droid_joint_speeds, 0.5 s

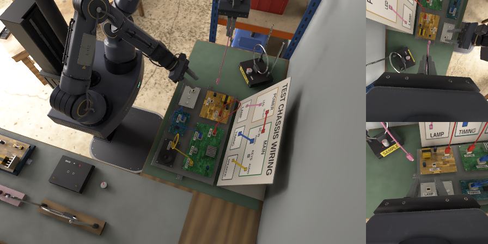R joints -80 65 -29 106 104 -25 133, 432 129 97, 74 0 -67, 0 -100 0, 40. L joints -3 28 -5 65 -3 85 95, 540 239 322, 4 -26 -96, -100 -10 -2, 2. Torso joints 516. Base. Camera 615 -510 1029, -16 41 -90, 95 31 -3

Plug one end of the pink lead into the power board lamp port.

[0.00, 0.00, 0.00, 0.00, 0.00, 0.00, 0.00, 0.64, -0.36, -0.18, 0.06, 0.22, -0.15, 0.09, 0.25, 1.00, 0.000, 0.000, 0.000, 0.000]
